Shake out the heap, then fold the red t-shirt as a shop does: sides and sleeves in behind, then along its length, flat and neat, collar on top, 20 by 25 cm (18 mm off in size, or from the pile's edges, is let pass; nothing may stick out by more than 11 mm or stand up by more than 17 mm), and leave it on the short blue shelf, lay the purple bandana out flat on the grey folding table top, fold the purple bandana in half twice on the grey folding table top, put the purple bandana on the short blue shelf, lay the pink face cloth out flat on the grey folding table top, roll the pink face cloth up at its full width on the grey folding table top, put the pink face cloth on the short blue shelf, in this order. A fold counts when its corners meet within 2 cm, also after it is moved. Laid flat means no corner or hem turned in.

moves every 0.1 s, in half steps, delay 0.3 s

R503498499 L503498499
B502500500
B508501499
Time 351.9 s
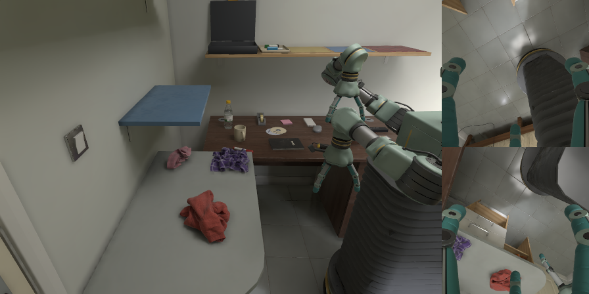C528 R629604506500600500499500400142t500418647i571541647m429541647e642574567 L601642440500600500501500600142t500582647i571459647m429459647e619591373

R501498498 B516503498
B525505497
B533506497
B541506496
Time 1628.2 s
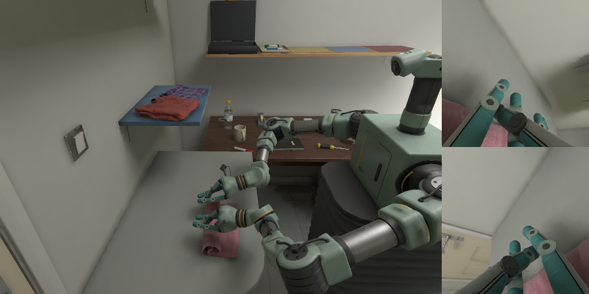C528 R481668456404526488526597503029t500530633i513512655m483509656e565627523 L480668424408526528475403507030t500466630i513488656m485492655e544627342

Lt500506505
Lt500506504
Lt500506504
Lt500506504
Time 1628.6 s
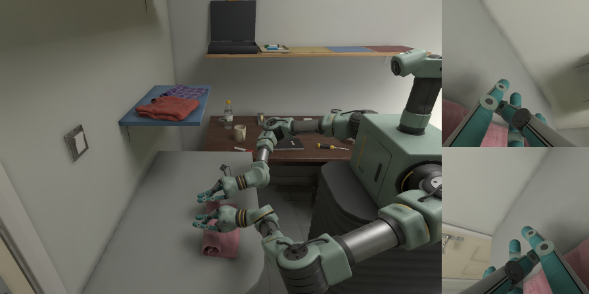C528 R481668456404526488526597503030t500533630i513512655m485508656e565627523 L480668424408526528475403507026t500471634i513488656m485492655e544627342

Lt500506504
Lt500506504
Lt500507504
Lt500507503
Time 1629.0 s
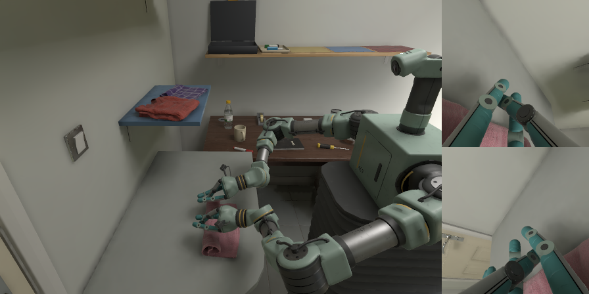C528 R481668456404526488526597503030t500534630i513512655m485508656e565627523 L480668424408526528475403507022t500479639i513488656m485492655e544627342

Lt500507503
Lt500507503
Lt500507503
Lt500507503
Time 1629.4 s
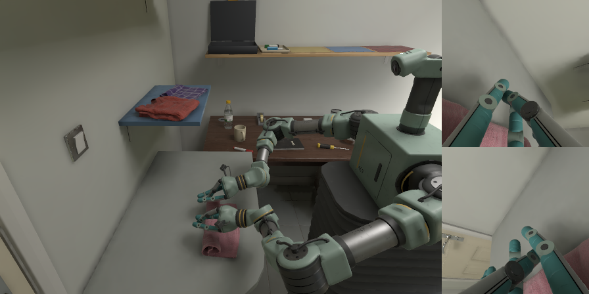C528 R481668456404526488526597503030t500534630i513512655m485508656e565627523 L480668424408526528475403507016t500487643i513488656m485492655e544627342

Lt500507503
Rt500493506 Lt500507502
Lt500507502
Rt500493505 Lt500507502
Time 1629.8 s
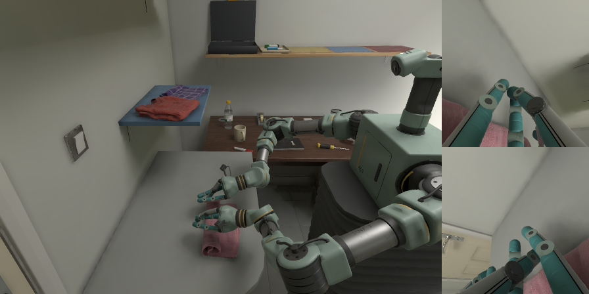C528 R481668456404526488526597503030t500534630i513512655m485508656e565627523 L480668424408526528475403507011t500496647i513488656m485492655e544627342

Rt500492505 Lt500507502
Rt500492505 Lt500507502
Rt500492505 Lt500507501
Rt500492504 Lt500507501
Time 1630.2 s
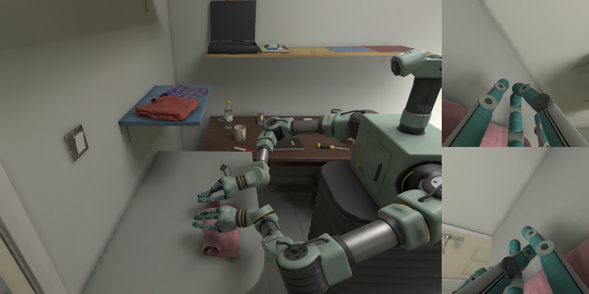C528 R481668456404526488526597503025t500526636i513512655m485508656e565627523 L480668424408526528475403507011t500505650i513488656m485492655e544627342

Rt500492504 Lt500506500
Rt500492504 Lt500505500
Rt500492504 Lt500505499
Rt500491504 Lt500505499
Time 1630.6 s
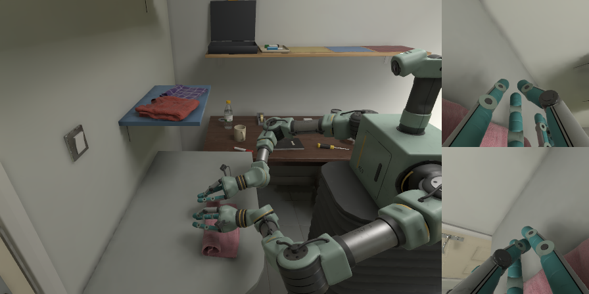C528 R481668456404526488526597503018t500516642i513512655m485508656e565627523 L480668424408526528475403507017t500513652i513488656m485492655e544627342

Rt500491503 Lt500505499
Rt500491503 Lt500505499
Rt500491503 Lt500505499
Rt500491503 L503500499t500505499
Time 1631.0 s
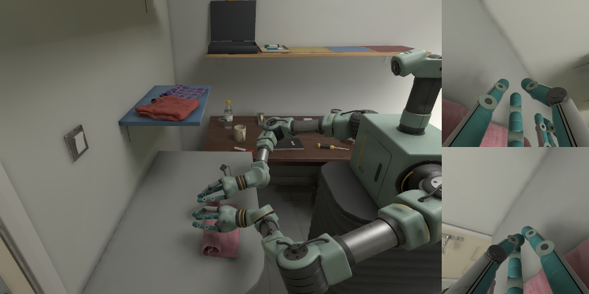C528 R481668456404526488526597503011t500505647i513512655m485508656e565627523 L480668424408526528475403507021t500519651i513488656m485492655e544627342

R502508501501500498500t500491502 L503508499498500499500t500506499
R502520501500500496500t500491502 L501522498499500497500t500506499
R501536503501500494500t500491501 L501536498497500496500t500507499
R499544502501500494500t500491501 L502546496498500495500t500507499
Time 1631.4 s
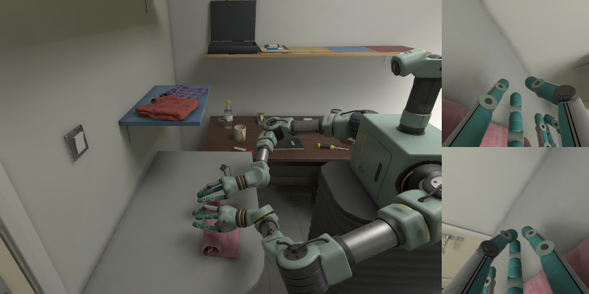C528 R481668456404526488526597503012t500494651i513512655m485508656e565627523 L480668424408526528475403507025t500526649i513488656m485492655e544627342

R499548502501500494500t500493500 L502548496497500494500t500506499
R499546502501500494500t500493499 L502546496t500503499
R502540501t500494499 L501540498497500496500t500501499
R502534501t500494499 L503536499t500499499
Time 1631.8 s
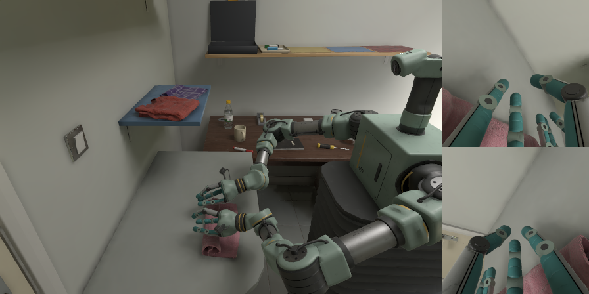C528 R481674457405529488529596504019t500482653i513512655m485508656e565628522 L480674424408528528473404508030t500534648i513488656m485492655e545629343

R503526499t500494498 L500526500t500499499
R503518499t500493498 L503518499t500499499
R505508498t500492498 L505508498t500499499
R510502499t500491499 L510502499t500498499
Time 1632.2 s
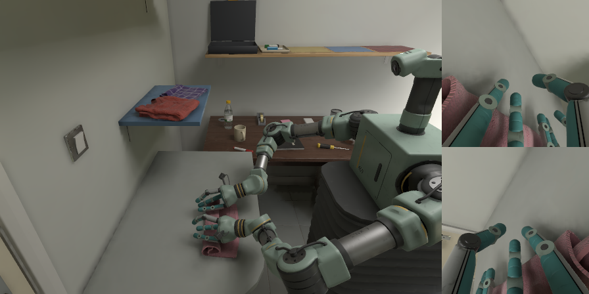C528 R480681457406531488531595504023t500476651i513512655m485508656e566632521 L480681423409531527471405509031t500535647i513488656m485492655e546632345

R517498498t500492498 L515496497t500498498
R522496498t500496498 L522494498t500498498
R526494498t500500498 L526494498t500498498
R528494499t500503498 L529494497t500498499
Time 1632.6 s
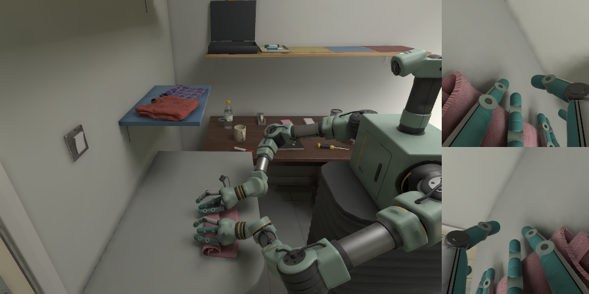C528 R481683457406531488531595504031t500465649i513512655m485508656e566634520 L480684423409531527471405510030t500533645i513488656m485492655e546634345

R529492497t500503498 L529494497t500499500
R530494496t500503498 L531494497t500501501
R530494496t500503498e505500507 L531494497
R531494497t500504498e505500507 L531496497t500502502
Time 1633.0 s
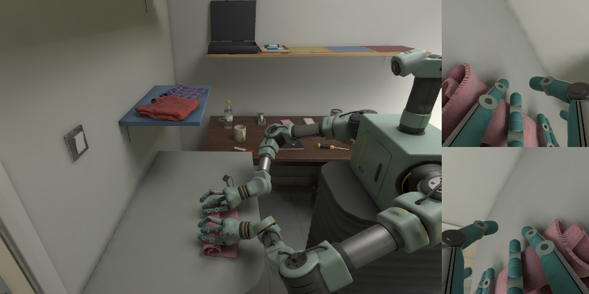C528 R485683457406531488531595504031t500464647i513512655m485508656e567634521 L484683423409531527471405509028t500531643i513488656m485492655e547635344

R530494498e505500507 L531494497t500502502
R531494497t500501500 L530494498t500502501
R529496497t500499501 L529494497
R527496496t500498501 L526496498
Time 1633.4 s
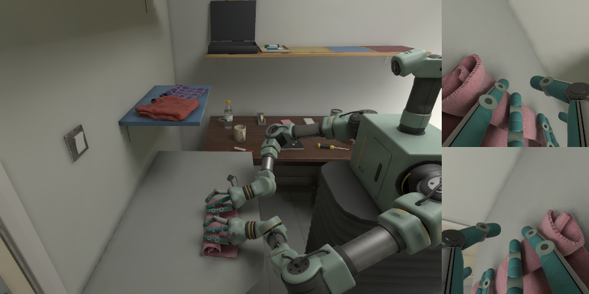C528 R490682456406531488531595504028t500469644i513512655m485508656e569635523 L489683422409531527471405509029t500532645i513488656m485492655e548637342

R519496499t500497502 L520496497t500499499
Rt500497502 Lt500498499
Lt500498499
Lt500498499
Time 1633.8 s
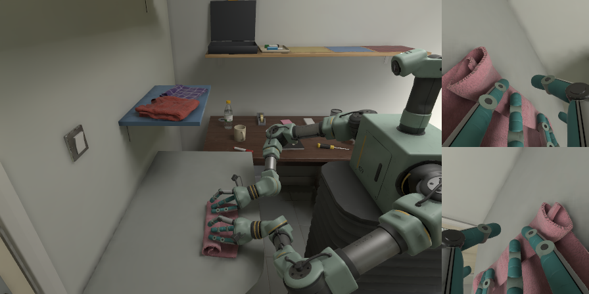C528 R494682456406531488531595504029t500468644i513512655m485508656e570636524 L494682422409531527471405510030t500534646i513488656m485492655e549638341

hold
Rt500502499
R503488499 L502490501t500501500e494490503
R503474499t500503498 L502474501t500501501e491480500
R501454498498500499500 L502454501503500499500t500502501
R501436498495498497500 L501438498505500496500
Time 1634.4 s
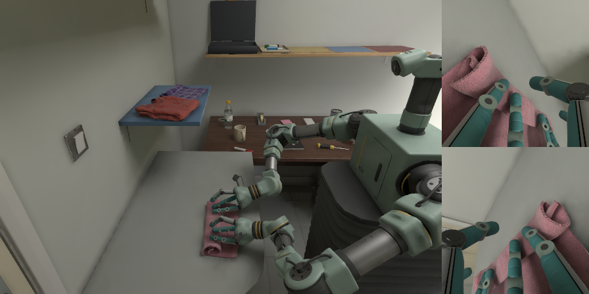C528 R495682456406531488531595504030t500466646i513512655m485508656e571636525 L494682422409531527471405509028t500531644i513488656m485492655e550639340

R502434501487498491500 L500434496511502488500t500501501
R503448504483498486500 L501448494516502484500
R503470504486498488500t500499501 L500470496514502487500
R501488503t500498501 Lt500499499
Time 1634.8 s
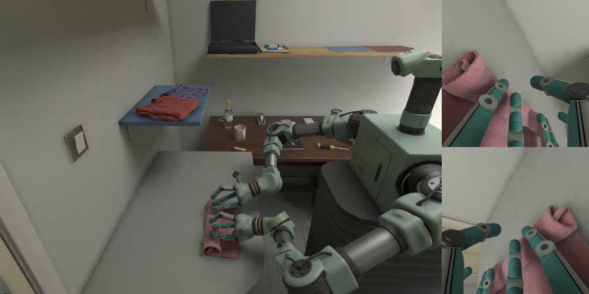C528 R495676456406532488532595503028t500469644i513512655m485508656e570633526 L494677422409531528470405508029t500532645i513488656m485492655e548635339

Rt500497501
Rt500498501 Lt500499499
Lt500499499
R502496501498500499500 L502496496501500498500
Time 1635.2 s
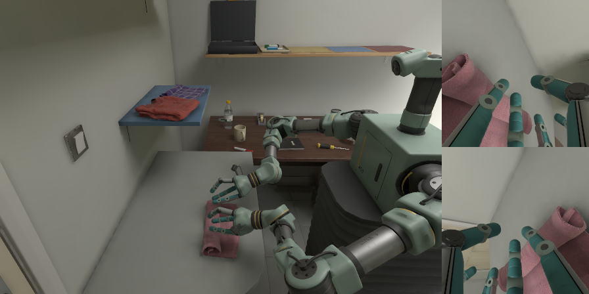C528 R495670456408537484538593496029t500468645i513512655m485508656e571628530 L494670422412536531463407502030t500533645i513488656m485492655e548630336

R502494508494500494500t500501500 L500494491506500494500
R502492517487498491500t500501499 L499492481511502488500
R502488530477496483500t500502499 L496488470520504479500t500501501
R501486539470496477500t500502499 L494484460526504473500
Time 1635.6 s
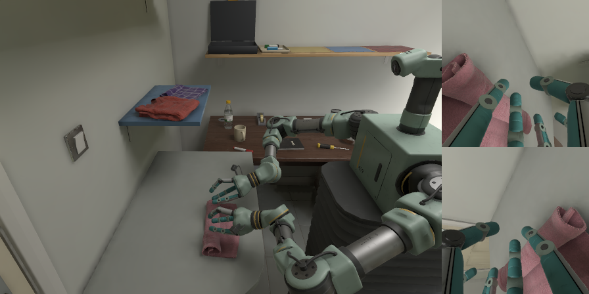C528 R495670457409537484538592496030t500466646i513512655m485508656e571628530 L494671421412536531462407502028t500531644i513488656m485492655e548630336

R501482548464496474500 L494482453531504469500t500502501
R500480550463496471500 L493482451532504467500
R500480550463494471500 L493482451533506465500
R501482548465494472500t500499500 L492482452533506465500
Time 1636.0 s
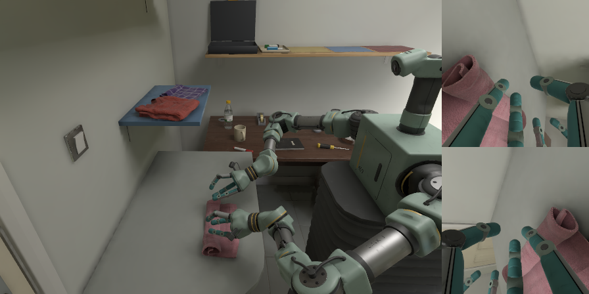C528 R495669462413543477547587484029t500468645i513512655m485508656e574623535 L493669417417542537452413492029t500532645i513488656m485492655e549626329

R501484548464494474500 L492482452532506467500t500499500
R501484548462496473500t500498501 L492484452532506467500
R501482548462496473500 L492482452532506467500
R501482548463496471500 L493484451533506465500t500499499
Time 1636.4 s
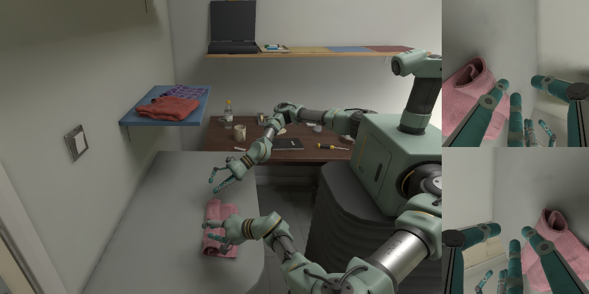C528 R495667470422551464561573469029t500468645i513512655m485508656e581615543 L492667409428550548435427479030t500533645i513488656m485492655e553619317

R502482547463494471500 L494482453533504465500
R498482549462496473500 L494484453533504465500
R497480551462496474500t500501500e470398468 L493484455532504467500
R497480551464496474500t500501499e471422466 L491484454531506469500
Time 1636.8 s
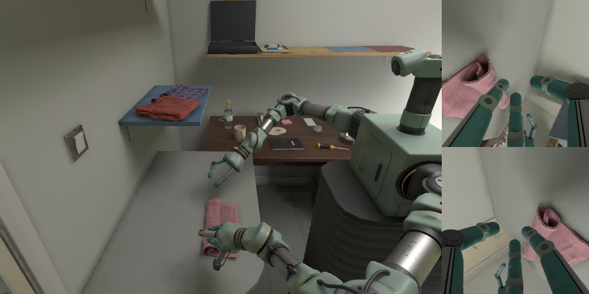C528 R496665478431554451573554457030t500466646i513512655m485508656e585606548 L490665401440553560422446469029t500532645i513488656m485492655e558611309

R499484543470496477500t500501499e480460478 L492482461526504473500t500501501
R503490531478496481500t500501499e487484486 L495484468520502479500
R507496517486498488500e490500492 L499488481t500501501
Re492502493
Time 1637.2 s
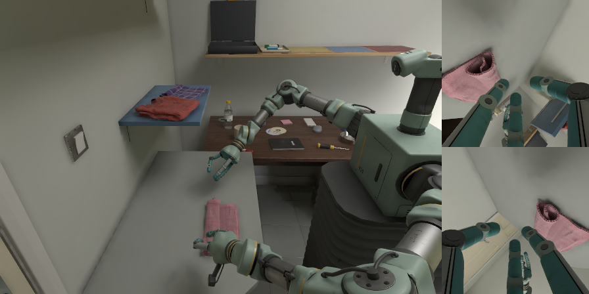C528 R495662486440551438580532449029t500467645i513512655m485508656e582589545 L489663394452552571412468464029t500532644i513488656m485492655e559598307

L504498497
Rt500499501
hold
Rt500499501 Lt500499499
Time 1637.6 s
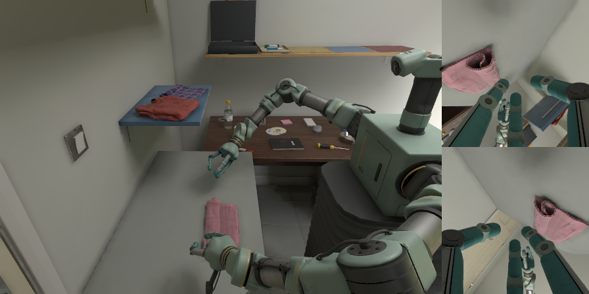C528 R495661489444550433582522448029t500468644i513512655m485508656e581587544 L488661391456550575410477462030t500533645i513488656m485492655e557588311

hold
Li500499500m499500500
Lt500508503i510494501m490494502
Lt500525506i530485500m471483501
Rt500501499 Lt500540504i544479496m455473495
Lt500537499i547477490m457474491
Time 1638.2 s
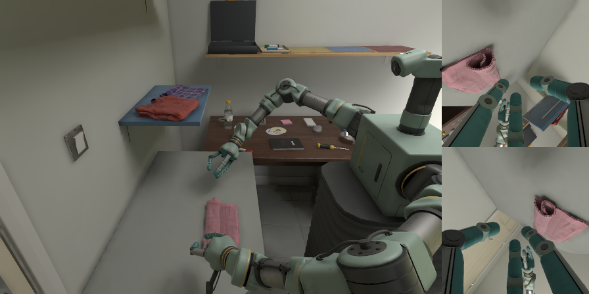C528 R495661489445550433582522448029t500467646i513512655m485508656e581587544 L488661391456550574410477462030t500532644i514487656m484492655e557588311

Li533483490m469481490
Lt500512497
Lt500507498m493496496
Lt500504499i503499499
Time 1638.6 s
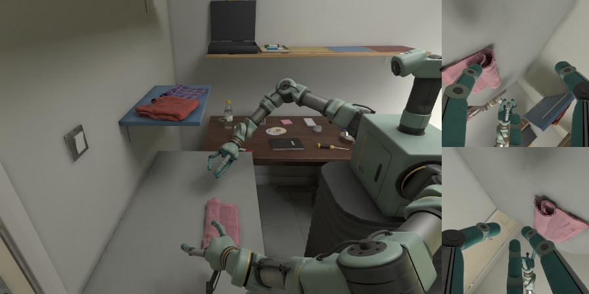C528 R495661489445550433582522448029t500468645i513512655m485508656e581587544 L488661391456550574410477462114t500570650i553468654m445469654e557588311

hold
Rt500495502i506503501m494504501 Lt500499500
Rt500481505i524512502m477514501
Rt500466505i542521498m458525497
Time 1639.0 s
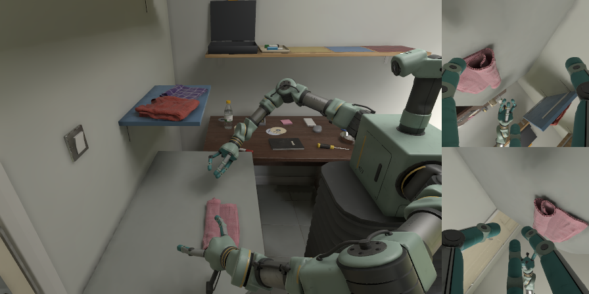C528 R495661489445550433582522448029t500468645i513512655m485508656e581587544 L488661391456550574410477462142t500583646i570459647m430459647e557588311

Rt500461501i548524492m453528491
Rt500472498i533516492
Rt500486497i522511492m480512492
Rt500492497
